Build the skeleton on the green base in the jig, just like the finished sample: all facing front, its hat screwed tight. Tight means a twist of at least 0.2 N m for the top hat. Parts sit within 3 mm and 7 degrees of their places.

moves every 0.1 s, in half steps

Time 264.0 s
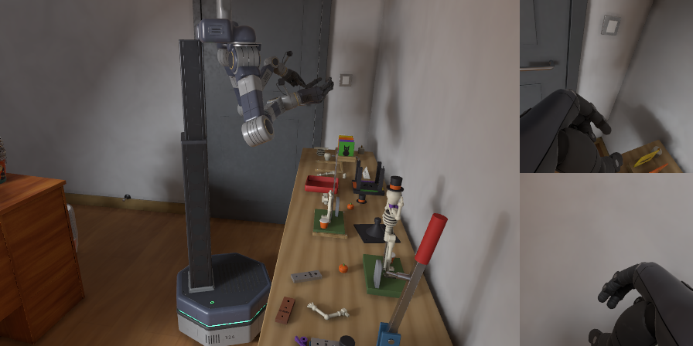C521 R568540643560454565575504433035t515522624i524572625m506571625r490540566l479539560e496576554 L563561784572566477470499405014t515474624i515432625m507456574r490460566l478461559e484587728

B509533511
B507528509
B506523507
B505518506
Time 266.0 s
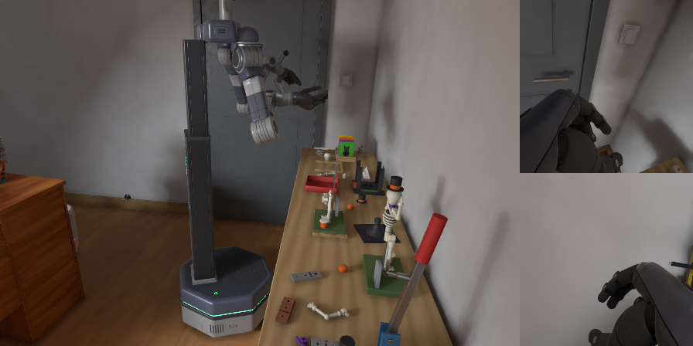C521 R568554654586471543551537422035t515522624i524572625m506571625r490540566l479539560e503581582 L560561802573566479474499404014t515474624i515432625m507456574r490460566l478461559e482587747

R493538479513520527500e494522536
R494538478513522527500e475524538
R496540478513522527500e469524538
R498544477513520527500e468522535
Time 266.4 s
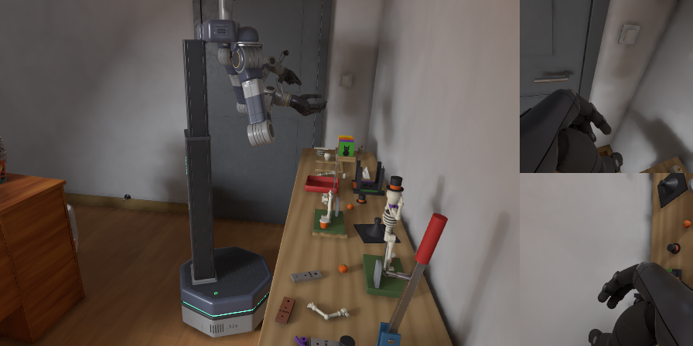C521 R567564649596487526529553420035t515522624i524572625m506571625r490540566l479539560e499586590 L560561802573566479474499404014t515474624i515432625m507456574r490460566l478461559e482586747

R499548474513520527500e468520530
R500552471513520527500
R501556469513520527500
R500560467511520528500
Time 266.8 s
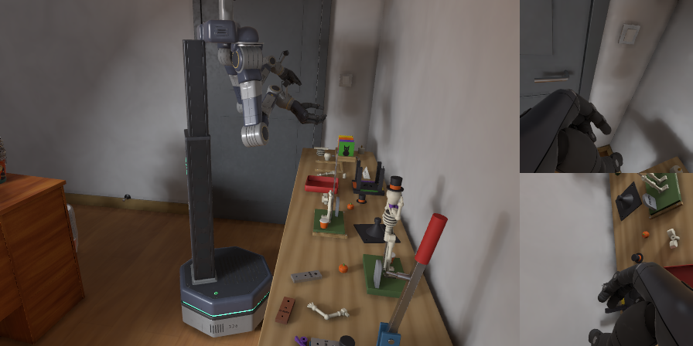C521 R568577642599506511505564423035t515522624i524572625m506571625r490540566l479539560e494589595 L560561802573566479474499404014t515474624i515432625m507456574r490460566l478461559e482587747

R500560467511520528500
R502560466513522527500e472510526
R502560466513522527500e471510529
R503562468513520527500e476508529
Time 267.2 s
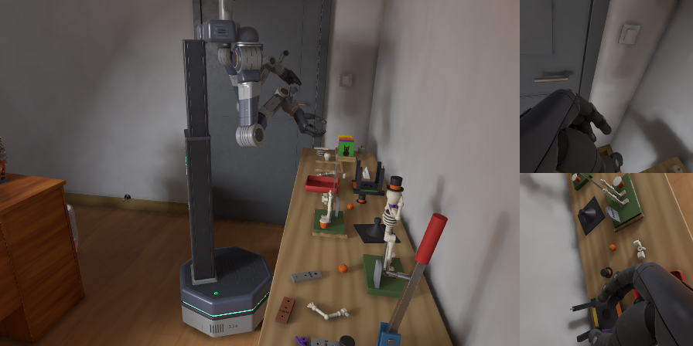C521 R569592635596526496478569431035t515522624i524572625m506571625r490540566l479539560e489591599 L560561802573566479474499404014t515474624i515432625m507456574r490460566l478461559e482587747

R504562465513520527500
R504560465513520529500
R504560465512520530500
R505558467511520528500e483508554
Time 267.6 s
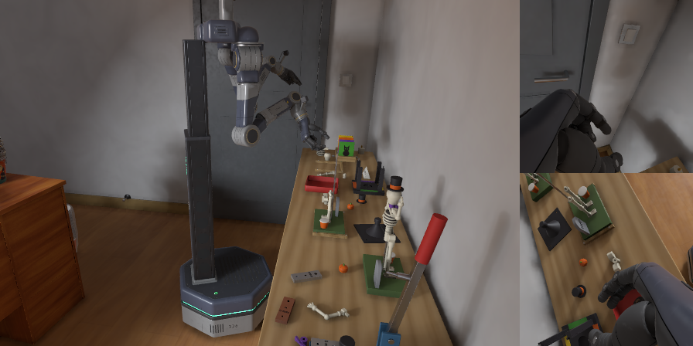C521 R570606627587548485453567443035t515522624i524572625m506571625r490540566l479539560e484593608 L560561802573566479474499404014t515474624i515432625m507456574r490460566l478461559e482587747

R503550472510516522500e492506541
R498542477508512518500e511502506
R498536477508512516500e531498477
R504536474508514518500e547494463
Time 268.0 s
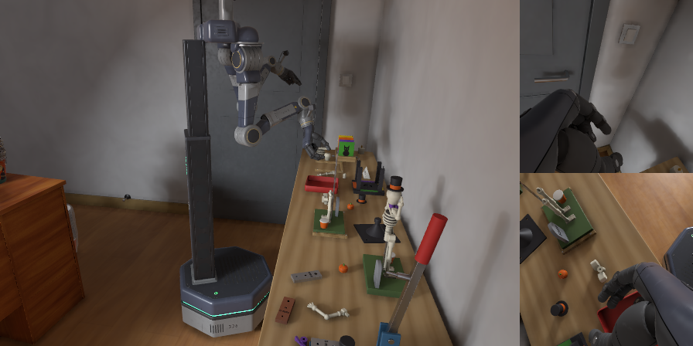C521 R570616622577561480438563452035t515522624i524572625m506571625r490540566l479539560e486593610 L560561802573566479474499404014t515474624i515432625m507456574r490460566l478461559e482587747

R505542472511518524500e556490463
R505544472513520527500
R504542474513520527500
R503538477513520527500
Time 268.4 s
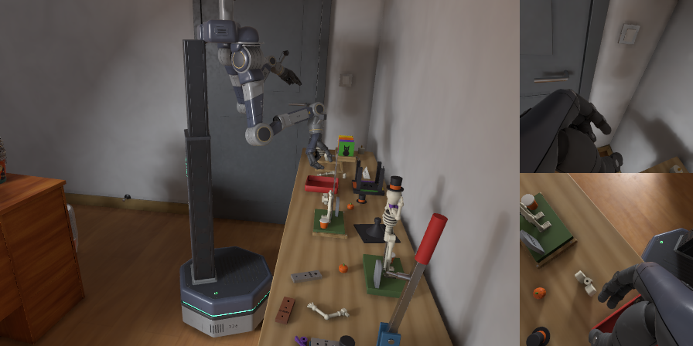C521 R571627616560577476421552468035t515522624i524572625m506571625r490540566l479539560e497591603 L560561802573566479473499404014t515474624i515432625m507456574r490460566l478461559e482587747

R503534479513520527500
R504532480513520527500
R502530479513520527500e552480483
R502528481513520527500
